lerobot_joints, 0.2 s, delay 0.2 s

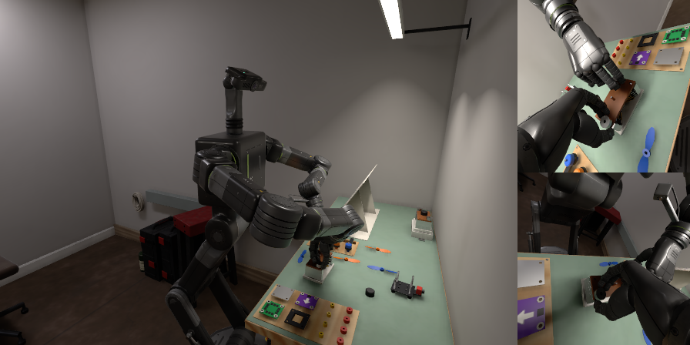R joints 80 38 -102 100 117 -64 -81, 342 -88 928, 0 0 -100, -66 75 0, 26, tips 15 26 124, 24 67 125, 7 67 125, -10 40 66, -21 39 59. L joints 64 38 -93 129 33 -65 55, 326 22 927, -1 0 -100, -72 69 1, 27, tips 15 -26 125, 23 -67 126, 6 -68 126, -10 -40 66, -21 -39 59. Torso joints 379. Base. Camera 437 -945 1463, -34 91 -25, 94 35 0
{"right_j1.pos": 80.3, "right_j2.pos": 37.7, "right_j3.pos": -101.7, "right_j4.pos": 99.7, "right_j5.pos": 117.0, "right_j6.pos": -63.6, "right_j7.pos": -81.5, "right_grip.pos": 27, "right_thumb_x.pos": 14.9, "right_thumb_y.pos": 26.2, "right_thumb_z.pos": 124.4, "right_index_x.pos": 23.7, "right_index_y.pos": 66.7, "right_index_z.pos": 124.9, "right_middle_x.pos": 6.7, "right_middle_y.pos": 66.9, "right_middle_z.pos": 125.0, "right_ring_x.pos": -9.5, "right_ring_y.pos": 40.2, "right_ring_z.pos": 65.5, "right_little_x.pos": -21.3, "right_little_y.pos": 39.2, "right_little_z.pos": 59.3, "left_j1.pos": 64.0, "left_j2.pos": 37.8, "left_j3.pos": -92.7, "left_j4.pos": 128.8, "left_j5.pos": 33.0, "left_j6.pos": -65.0, "left_j7.pos": 55.2, "left_grip.pos": 28, "left_thumb_x.pos": 15.5, "left_thumb_y.pos": -25.8, "left_thumb_z.pos": 124.8, "left_index_x.pos": 23.5, "left_index_y.pos": -67.2, "left_index_z.pos": 125.6, "left_middle_x.pos": 6.5, "left_middle_y.pos": -67.6, "left_middle_z.pos": 125.8, "left_ring_x.pos": -9.7, "left_ring_y.pos": -40.0, "left_ring_z.pos": 65.6, "left_little_x.pos": -21.0, "left_little_y.pos": -39.3, "left_little_z.pos": 59.1, "t1.pos": 379.4, "forward.pos": 0.0, "left.pos": 0.0, "turn_left.pos": 0.0}

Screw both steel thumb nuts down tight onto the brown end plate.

{"right_j1.pos": 80.7, "right_j2.pos": 26.2, "right_j3.pos": -101.8, "right_j4.pos": 90.0, "right_j5.pos": 117.1, "right_j6.pos": -84.7, "right_j7.pos": -109.5, "right_grip.pos": 27, "right_thumb_x.pos": 14.6, "right_thumb_y.pos": 25.9, "right_thumb_z.pos": 124.0, "right_index_x.pos": 23.7, "right_index_y.pos": 66.8, "right_index_z.pos": 124.9, "right_middle_x.pos": 6.7, "right_middle_y.pos": 67.0, "right_middle_z.pos": 125.0, "right_ring_x.pos": -9.6, "right_ring_y.pos": 40.4, "right_ring_z.pos": 65.6, "right_little_x.pos": -21.2, "right_little_y.pos": 39.3, "right_little_z.pos": 59.3, "left_j1.pos": 55.3, "left_j2.pos": 25.7, "left_j3.pos": -88.5, "left_j4.pos": 128.8, "left_j5.pos": 19.3, "left_j6.pos": -99.3, "left_j7.pos": 88.3, "left_grip.pos": 28, "left_thumb_x.pos": 16.2, "left_thumb_y.pos": -25.5, "left_thumb_z.pos": 124.8, "left_index_x.pos": 23.5, "left_index_y.pos": -67.2, "left_index_z.pos": 125.6, "left_middle_x.pos": 6.4, "left_middle_y.pos": -67.7, "left_middle_z.pos": 125.8, "left_ring_x.pos": -9.8, "left_ring_y.pos": -40.3, "left_ring_z.pos": 65.6, "left_little_x.pos": -21.1, "left_little_y.pos": -39.2, "left_little_z.pos": 59.9, "t1.pos": 380.1, "forward.pos": 0.0, "left.pos": 0.0, "turn_left.pos": 0.0}
